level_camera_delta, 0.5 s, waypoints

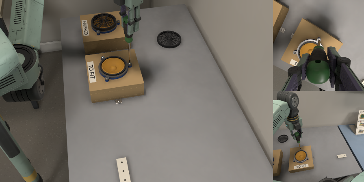R -24 610 796, 0 100 0, 68 0 -74, 31. Base. Camera 873, 0 77 64, 100 0 0

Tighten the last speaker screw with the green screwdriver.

R498500498499371500487 B500500500
